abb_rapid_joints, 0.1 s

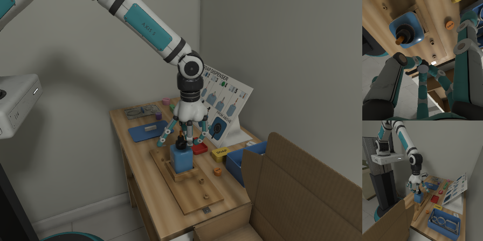R joints 9 45 89 0 45 64, 652 -95 196, 1 0 -100, 29 -96 0, 18, tips 0 -16 146, 97 -31 142, 10 15 146, -10 14 147, -98 -32 141. Torso joints 815. Camera 473 -716 633, 20 85 -49, 97 -24 -2
MoveAbsJ [9.1,45.4,88.8,0.0,45.3,64.0], vmax, fine, tool0;
g_MoveTo 18.3;
Set_thumb [0.0,-16.3,146.0];
Set_index [96.8,-31.4,142.0];
Set_middle [10.4,14.7,146.3];
Set_ring [-9.8,14.1,146.7];
Set_little [-98.2,-31.9,141.0];
Set_torso [814.8];

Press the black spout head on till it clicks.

MoveAbsJ [5.5,40.2,93.0,0.2,46.7,67.4], vmax, fine, tool0;
g_MoveTo 3.2;
Set_thumb [0.0,11.9,125.3];
Set_index [100.0,-32.4,139.8];
Set_middle [-4.6,-7.3,129.3];
Set_ring [5.6,-8.8,129.2];
Set_little [-96.3,-31.9,141.9];
